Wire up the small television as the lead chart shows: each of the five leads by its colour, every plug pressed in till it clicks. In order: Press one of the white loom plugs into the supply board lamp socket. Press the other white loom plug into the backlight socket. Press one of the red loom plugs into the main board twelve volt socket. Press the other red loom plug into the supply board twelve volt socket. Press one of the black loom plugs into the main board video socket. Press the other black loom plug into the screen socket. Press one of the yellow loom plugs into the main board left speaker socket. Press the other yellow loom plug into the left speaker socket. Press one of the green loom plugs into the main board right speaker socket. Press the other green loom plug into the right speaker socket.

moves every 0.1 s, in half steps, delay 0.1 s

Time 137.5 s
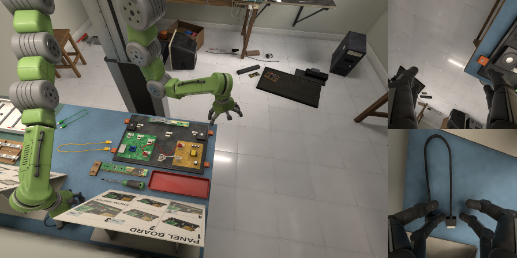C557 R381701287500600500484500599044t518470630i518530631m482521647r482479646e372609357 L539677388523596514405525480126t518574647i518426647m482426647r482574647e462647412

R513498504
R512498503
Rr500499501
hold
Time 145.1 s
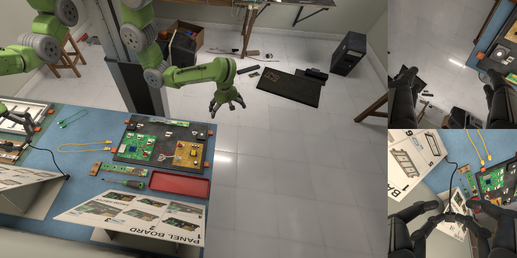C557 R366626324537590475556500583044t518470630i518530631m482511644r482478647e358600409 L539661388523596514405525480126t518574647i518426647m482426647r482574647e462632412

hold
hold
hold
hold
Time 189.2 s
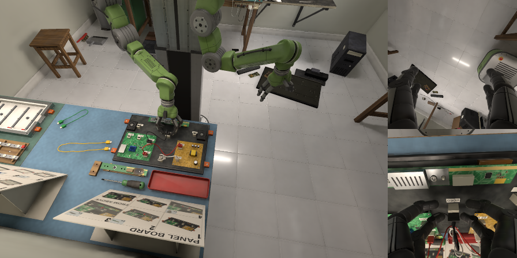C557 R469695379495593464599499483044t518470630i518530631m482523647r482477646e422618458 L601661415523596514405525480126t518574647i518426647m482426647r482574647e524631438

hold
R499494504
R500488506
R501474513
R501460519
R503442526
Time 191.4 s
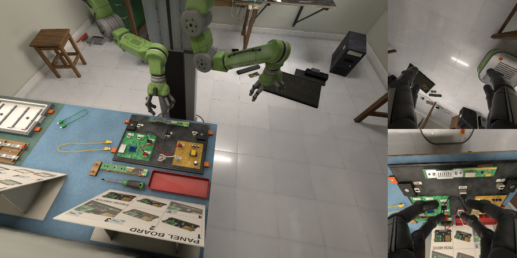C557 R457669390495593464599499483044t518470630i518530631m482523647r482477646e405611464 L588662416522597514405525480126t518574647i518426647m482426647r482574647e513632439

B507439499
B508437499
B508437500
B507439500
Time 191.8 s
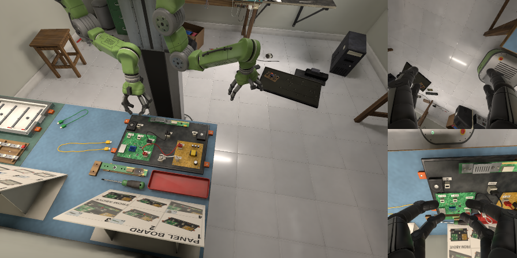C557 R430669391495593464599499483044t518470630i518530631m482523647r482477646e379611465 L561661416523596514405525481126t518574647i518426647m482426647r482574647e488632440

B507444499
B506450499
B505459500
B503470500
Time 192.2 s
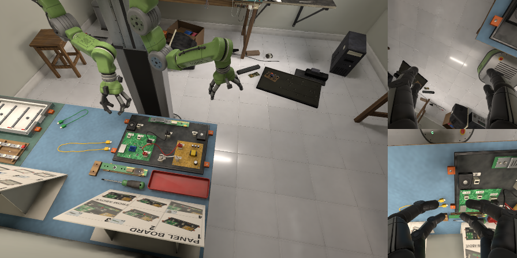C557 R409669391495593464599498483044t518470630i518530631m482523647r482477646e355611466 L540661417523596514405525481126t518574647i518426647m482426647r482574647e464632441

B502481500
hold
hold
hold
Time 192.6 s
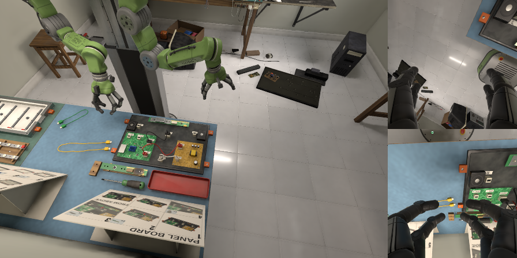C557 R400669392495593464599498483044t518470630i518530631m482523647r482477646e346611466 L531661418523596514405525481126t518574647i518426647m482426647r482574647e455632441

hold
hold
hold
R492500498502502499500
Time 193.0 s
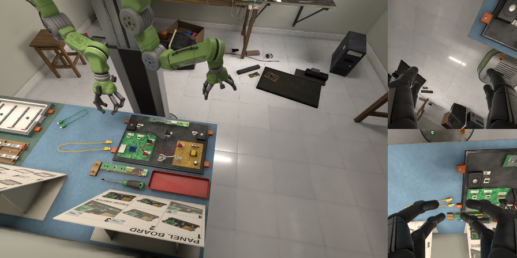C557 R401669392495593464599499483044t518470630i518530631m482523647r482477646e347611466 L532662418522596514405525481126t518574647i518426647m482426647r482574647e455632441

R493500494507506498500
R493500488515512498500
R489502480522518496500
R483504472527526491500
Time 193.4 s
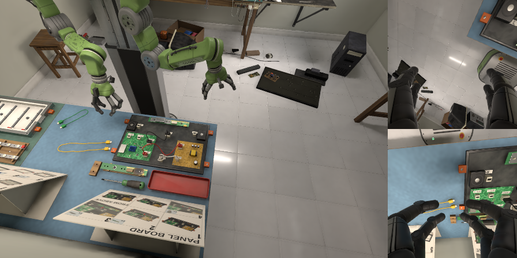C557 R399669390494596472597499477044t518470630i518530631m482523647r482477646e349611465 L531661418523596514405525481126t518574647i518426647m482426647r482574647e455632441

R478506469532530490500
R475506464535532487500
R473506463536532483500
R474508466536534481500
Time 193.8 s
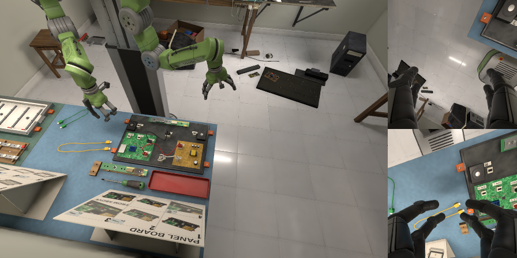C557 R395671384500600496590499456044t518470630i518530631m482523647r482477646e357609456 L532661418523596514405525481126t518574647i518426647m482426647r482574647e455632441

R476508468534534481500
R477512471531534478500
R480514476530534475500
R481516478528532473500
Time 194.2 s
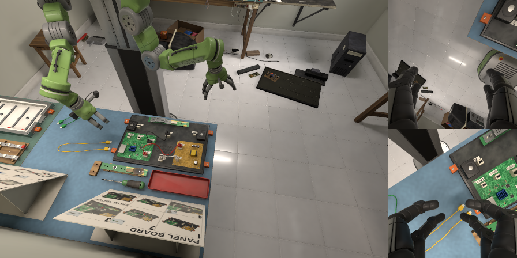C557 R391673378517597519576499435044t518470630i518530631m482523647r482477646e360606442 L532661417523596514405525481126t518574647i518426647m482426647r482574647e455632441

R481518480526532472500
R480520482525534470500
R480520482523534469500
R480520482519534468500
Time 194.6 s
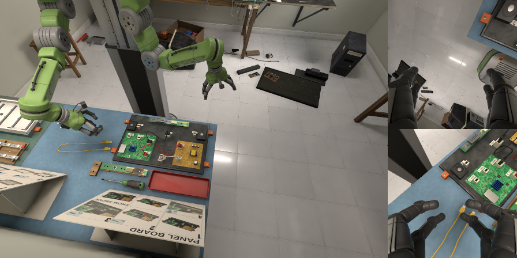C557 R387677373544585530557500418044t518470630i518530631m482523647r482477646e357605430 L532661417523596514405525481126t518574647i518426647m482426647r482574647e455632441

R480522484518534466500
R478524488516534465500
R479524486514534464500e467528483 Le500498500
R478522488510534463500e468534489
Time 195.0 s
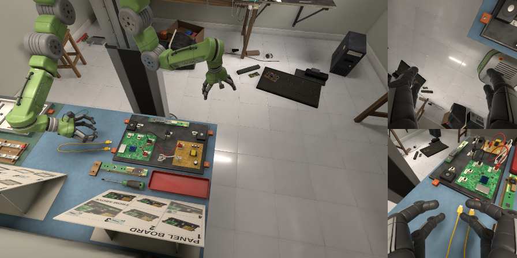C557 R384681369570566527535500406044t518470630i518530631m482523647r482477646e351607423 L532661417523596514405525481126t518574647i518426647m482426647r482574647e455632441

R478522490508532465500
R482520491506528471500
R488514492503522476500
R490510497501516482500
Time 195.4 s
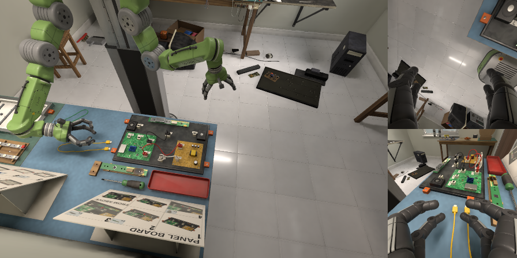C557 R381685366588546513514500401044t518470630i518530631m482523647r482477646e344613420 L531661417523596514405525481126t518574647i518426647m482426647r482574647e455632441

R494506498501510490500
R498502499
R499502502500502500500
hold
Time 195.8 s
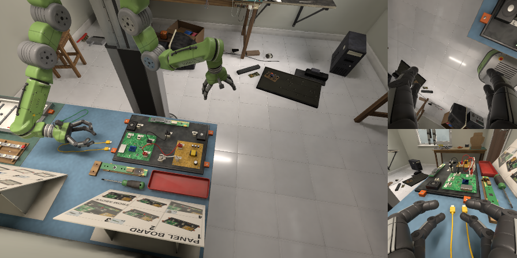C557 R380686365592539508508500400044t518470630i518530631m482523647r482477646e342614418 L532661417523596514405525481126t518574647i518426647m482426647r482574647e455632441

hold
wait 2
R501498504
hold
hold
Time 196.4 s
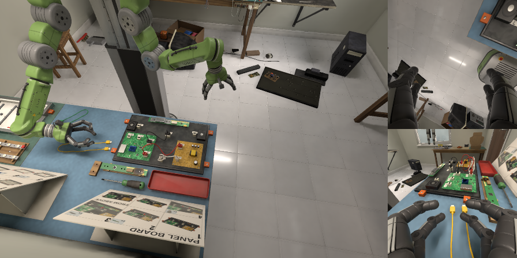C557 R380687366592540507508500400044t518470630i518530631m482523647r482477646e342615419 L532661417523596514405525481126t518574647i518426647m482426647r482574647e455632441

hold
Rm500496500r500503500
hold
Rm500497500
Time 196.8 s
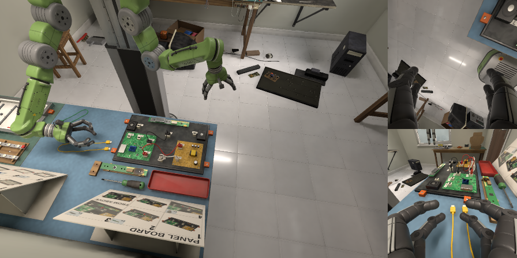C557 R380687366592540507508500400043t518471631i518530631m482521647r482478646e342615419 L532661417523596514405525481126t518574647i518426647m482426647r482574647e455632441

hold
hold
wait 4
R506504502e500496492 Le495486503
R513510504e504500493
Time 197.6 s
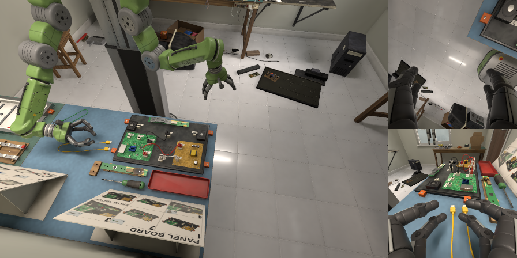C557 R380687366592540507508500400044t518470630i518530631m482520647r482480646e342615419 L532661417523596514405525481126t518574647i518426647m482426647r482574647e455632441

R524520505e509514498 Le498492501
R532530505e512524501 Le500498500
R536532504498502499500
R534534503
